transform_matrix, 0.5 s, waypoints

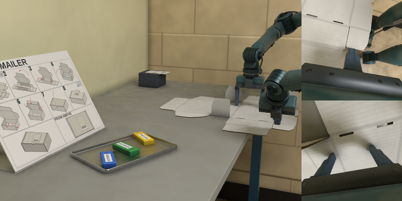R 432 -135 15, 0 0 -100, -99 12 0, 90. L 323 167 39, -7 -65 -76, -99 11 0, 0. Base. Camera 374 1491 416, 28 -93 -24, -96 -29 0
right matrix: -0.117 -0.993 0.000 0.432 -0.993 0.117 0.001 -0.135 -0.001 0.000 -1.000 0.015; gripper: 0.090
left matrix: -0.088 -0.994 -0.070 0.323 -0.755 0.113 -0.646 0.167 0.649 -0.004 -0.760 0.039; gripper: 0.000
base: 0.000 0.000 0.000

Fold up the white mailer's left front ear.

right matrix: -0.117 -0.993 0.001 0.432 -0.993 0.117 0.001 -0.136 -0.001 -0.001 -1.000 0.003
left matrix: -0.085 -0.994 -0.072 0.290 -0.755 0.112 -0.646 0.176 0.650 -0.001 -0.760 -0.008
